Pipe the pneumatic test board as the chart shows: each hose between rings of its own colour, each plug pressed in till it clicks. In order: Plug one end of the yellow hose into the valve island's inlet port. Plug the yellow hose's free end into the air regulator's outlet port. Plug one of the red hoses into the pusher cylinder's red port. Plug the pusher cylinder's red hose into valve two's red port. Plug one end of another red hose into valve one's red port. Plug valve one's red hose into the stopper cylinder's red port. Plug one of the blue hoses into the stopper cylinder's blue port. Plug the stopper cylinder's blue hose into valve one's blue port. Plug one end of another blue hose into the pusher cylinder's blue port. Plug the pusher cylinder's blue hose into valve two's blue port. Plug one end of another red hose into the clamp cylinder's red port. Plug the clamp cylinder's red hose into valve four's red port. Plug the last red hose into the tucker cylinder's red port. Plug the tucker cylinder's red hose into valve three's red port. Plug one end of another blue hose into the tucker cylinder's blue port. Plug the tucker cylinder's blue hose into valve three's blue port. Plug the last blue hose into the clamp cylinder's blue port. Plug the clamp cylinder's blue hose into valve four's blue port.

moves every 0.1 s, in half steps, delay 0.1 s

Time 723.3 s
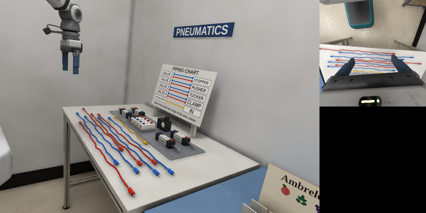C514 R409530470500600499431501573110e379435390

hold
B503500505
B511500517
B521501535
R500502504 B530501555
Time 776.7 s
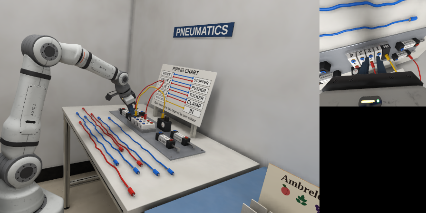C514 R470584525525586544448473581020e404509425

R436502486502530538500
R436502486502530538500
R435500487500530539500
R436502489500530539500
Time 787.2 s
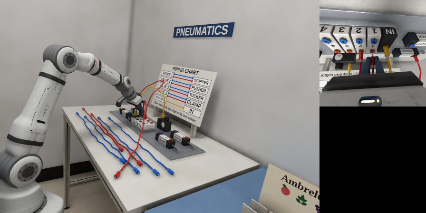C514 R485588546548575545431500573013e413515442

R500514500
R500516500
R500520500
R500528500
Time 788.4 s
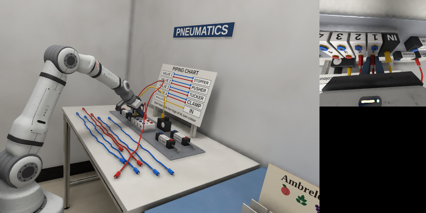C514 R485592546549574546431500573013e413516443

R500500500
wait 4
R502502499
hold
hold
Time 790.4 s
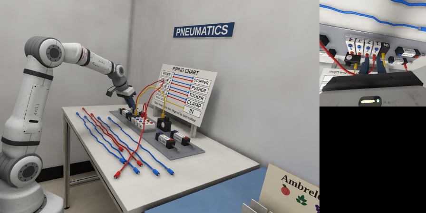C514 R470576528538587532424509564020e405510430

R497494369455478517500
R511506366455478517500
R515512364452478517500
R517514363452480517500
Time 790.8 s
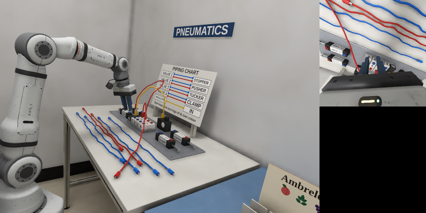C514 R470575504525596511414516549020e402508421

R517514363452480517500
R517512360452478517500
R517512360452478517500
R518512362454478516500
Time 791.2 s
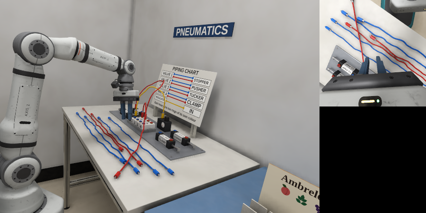C514 R472577474513597480406518528020e402508418

R517512363454478516500
R517512363451480515500
R518514364451480515500
R517518367454480516500
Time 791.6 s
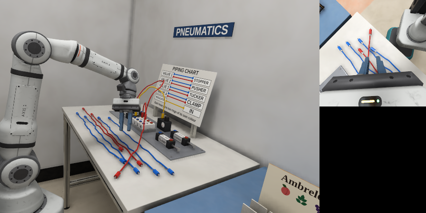C514 R476580441506584447401511505020e402507415

R513528392459482513500
R507544438467484510500
R504552475478490506500
R502544492490496503500
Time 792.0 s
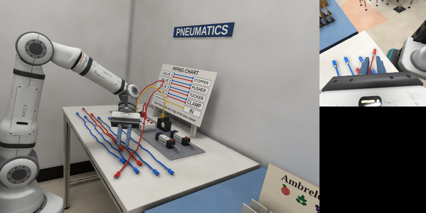C514 R478588423507568427400500491020e404508416

R501528497
hold
hold
hold
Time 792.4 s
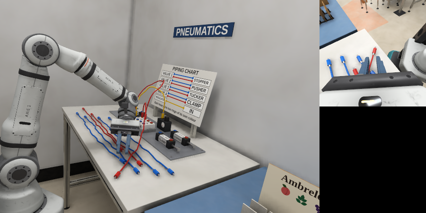C514 R478593422507567426400499490020e408508418

R501508486500510500500
R500516472500520500500
R501520462499528498500
R499522459499530498500
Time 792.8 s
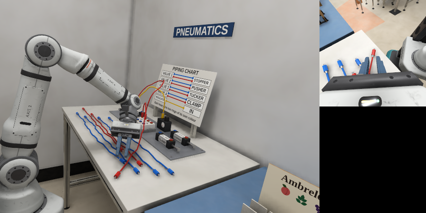C514 R478595418500567426400500500020e409509418

R499524459502530499500
R500526461502528499500
R500528468500518500500
R498530478
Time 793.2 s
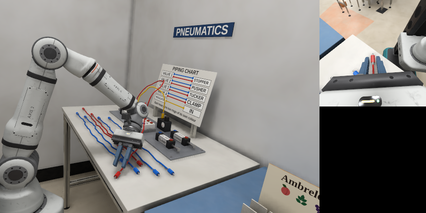C514 R478601409484567428402501522020e415510418

R497524488
R499518491
R500510496
hold
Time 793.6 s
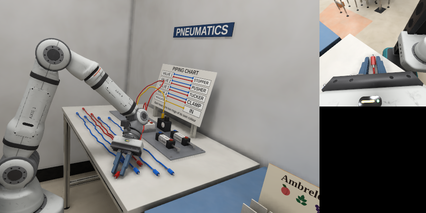C514 R477606406483567428403500523020e418511419

hold
R500500500500500500480
hold
hold
hold
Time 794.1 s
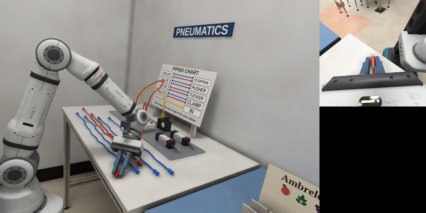C514 R477606406483567428403500523014e418511419

hold
hold
R501494502
R503474505502500499500
R509450511507500496500
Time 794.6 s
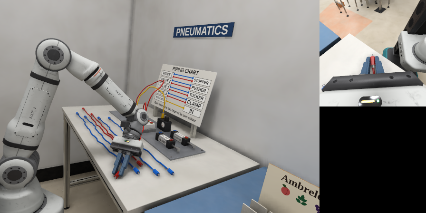C514 R477605406483567428403500523013e418511419

R520430526522504490500
R532418539536508483500
R539410547544510481500
R541408550546510480500
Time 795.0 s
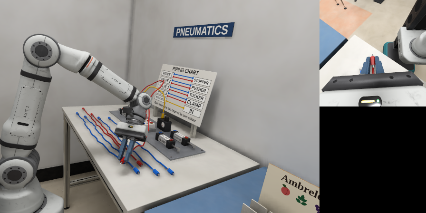C514 R482592412487578439403504526013e410508415

R541410550548510479500
R538410549548510479500
R540408548548510479500
R541408550548510479500
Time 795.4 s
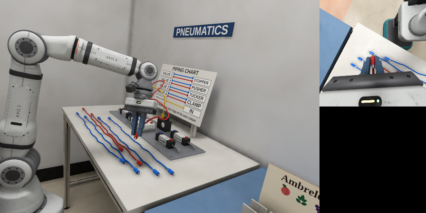C514 R489574421496594467406508534013e403507411

R541410550548510479500
R539410551546510480500
R541408550546510480500
R541408550548510479500
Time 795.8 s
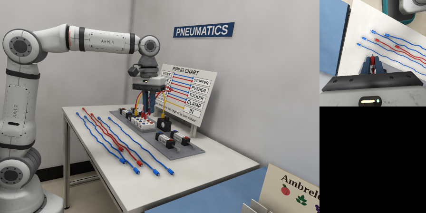C514 R498554432510599501411509545013e402507410

R541410550548510479500
R542412552548510479500
R549422559548510479500
R557440569545510478500
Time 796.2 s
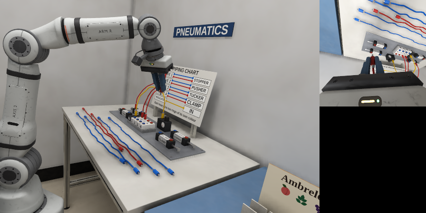C514 R507534443527590533416505554013e403507409

R566486577531508486500
R568534580
R563576575503500498500
R552598560
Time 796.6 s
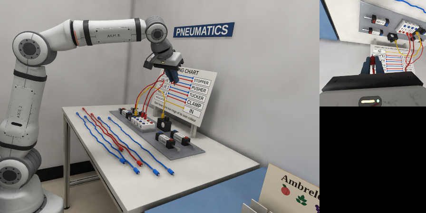C514 R522528460540575553420500560013e411508411

R544610551
R542618547
R539618547
R539614547
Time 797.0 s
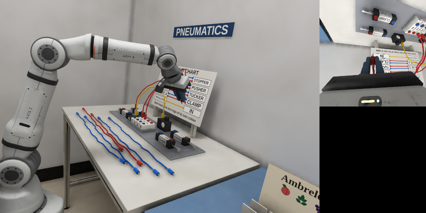C514 R533550472540574554420501560013e419511415

R539614547
R537612543
R529594537
R522574529
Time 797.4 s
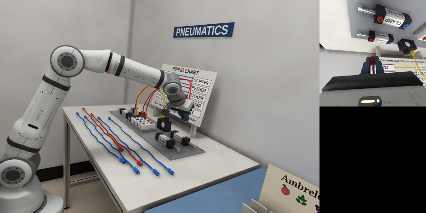C514 R541574482540574554420501559013e431515420

R515550521
R509534516
R504518507
hold
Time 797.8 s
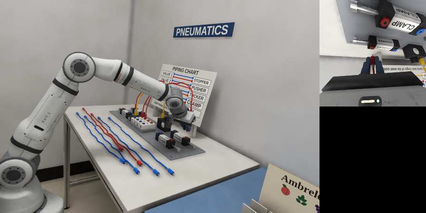C514 R545587487540574554420501559013e437519424

hold
hold
hold
R501508497
R501516497
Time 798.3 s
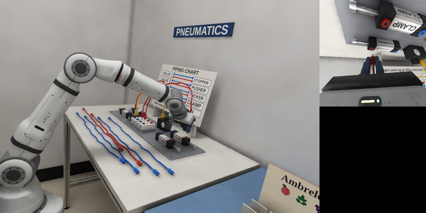C514 R545588487540574554419501559013e437519424

R502518499
R500514500
R500514500
R500514500
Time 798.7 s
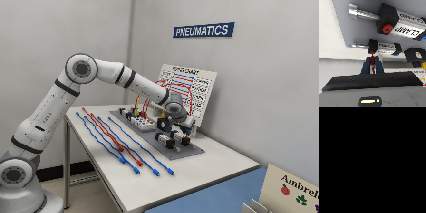C514 R546591487540574554419501559013e438519424

R500518500
R500528500500502500500
R500532500
R501536502
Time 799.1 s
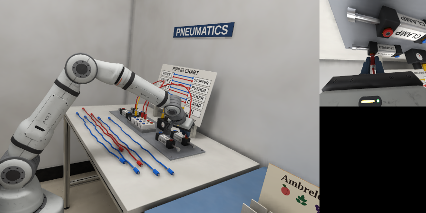C514 R545593487542572555420501560013e439519424

R503534501
hold
R500520500
R500512500
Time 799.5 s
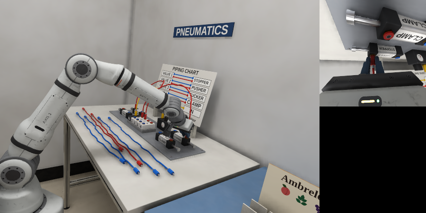C514 R545594487542572555420501560013e439520424

R500506500
R500500500
hold
hold
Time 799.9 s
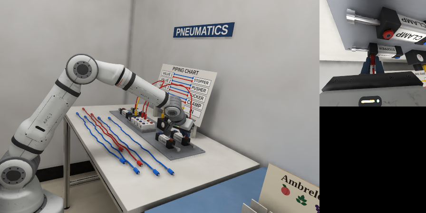C514 R545594487541573554420501560013e439520424

hold
R500500500500500500510
R500500500500500500507
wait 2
R499498498
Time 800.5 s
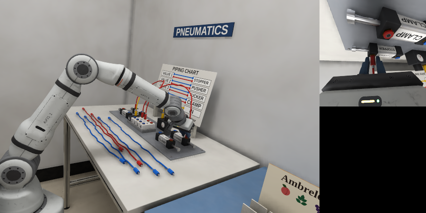C514 R545594487541574554420501560023e439520425

R490488487
R482476473498498501500
R471466459489494502500
R464466454478488502500
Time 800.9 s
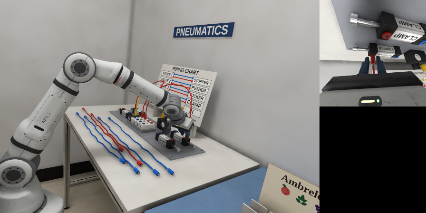C514 R544593485541574554420501560020e436518423

R456472449468482500500
R452482447461478500500
R450492446457476502500
R448496447456476500500
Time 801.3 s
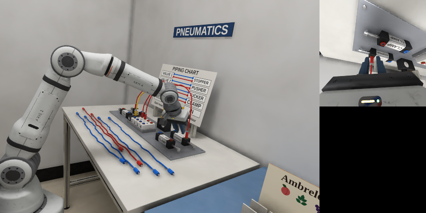C514 R536586475535583544414510550020e428514420

R446500448456474500500
R446500448454474501500
R446500448454476501500
R446500448455476503500
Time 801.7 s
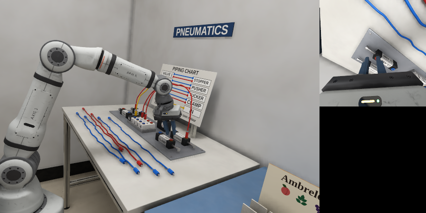C514 R523585462528594518406523525020e421511418

R446500448457476502500
R447500450456476500500
R444500449454474501500
R446500448454474501500
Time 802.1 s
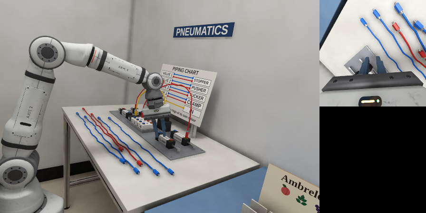C514 R511585451526596492404526500020e413509417

R448498447457476502500
R446498448457476502500
R446500448456476500500
R446500448456476500500
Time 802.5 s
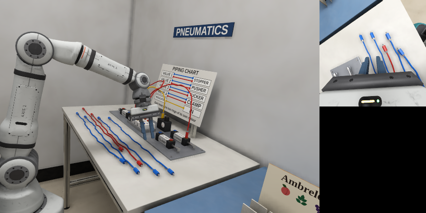C514 R501584441528591469405522477020e405508414

R449506449457476502500
R454516453457478502500
R467532468462480502500
R485544486469484499500
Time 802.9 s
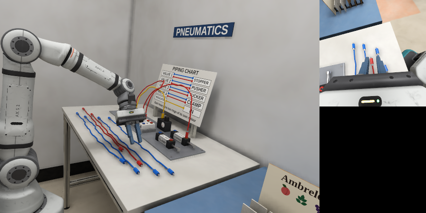C514 R488586429536575445413507452020e397507410

R496544498482490501500
R500534500
R499518498500500500500
hold
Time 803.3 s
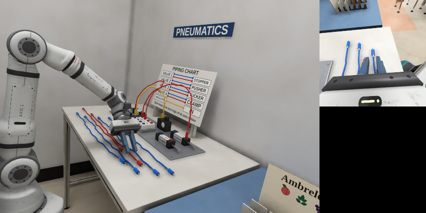C514 R486594427541567438417499444020e400507413

hold
hold
R509506488
R520514474
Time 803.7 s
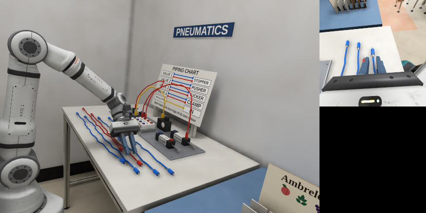C514 R486595427541567438417499444020e400507414

R527524463502498499500
R528528460
R522530466
R517530478
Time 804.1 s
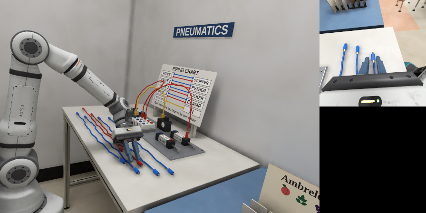C514 R490599421542567439417500444020e402507414

R509524488
R505518492
R501510497
hold
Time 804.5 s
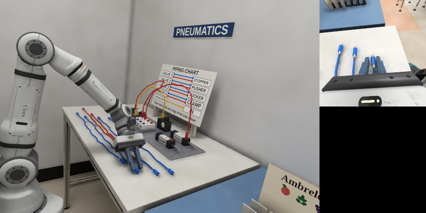C514 R494605416542567439417500444020e406508415

R500500500
hold
R500500500500500500480
hold
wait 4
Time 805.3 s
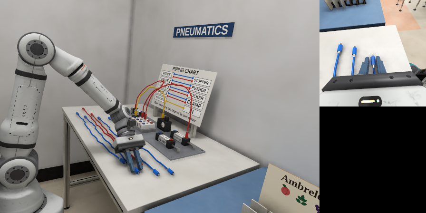C514 R494606416542567439417500444020e406508415

hold
hold
R500494500
R500474500502502499500
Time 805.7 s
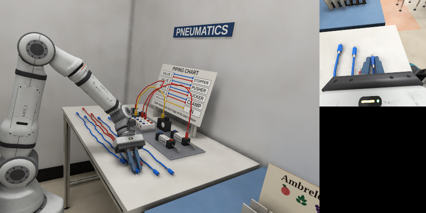C514 R494606416542567439417500444013e406508415

R500448500507504500500
R500424504523512500500
R505412516537522499500
R516426544544526500500
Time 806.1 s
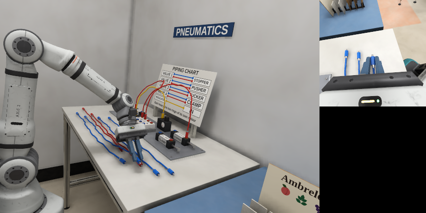C514 R494596417539572443415505448013e400507411

R529452573546526499500
R537474590546526499500
R537486594547526500500
R538494596547524500500
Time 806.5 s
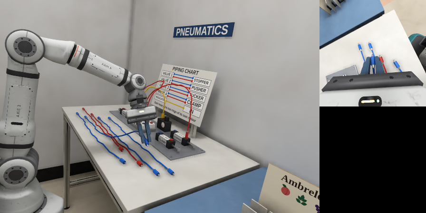C514 R500583433530589466406521473013e401507412

R539496598547524500500
R538494596547526500500
R540494595546526499500
R538494596547526498500
